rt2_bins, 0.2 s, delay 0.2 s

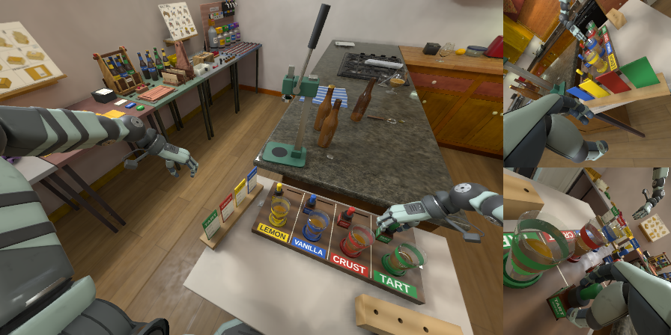R 496 -353 89, 0 0 -100, -5 100 0, 37, tips 12 15 105, 20 64 106, 5 64 105, -9 34 55. L 488 328 188, -1 0 -100, -35 94 0, 37, tips 13 -15 104, 20 -64 105, 5 -64 105, -9 -34 55. Base. Camera 134 17 640, 68 16 -71, 22 -98 0

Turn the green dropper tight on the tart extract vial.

0 128 128 127 128 127 206 138 128 128 128 128 128 128 128 128 128 128 128 128 128 128 128 128 128 128 138 128 128 128 128 128 128 128 128 128 128 128 128 128 128 128
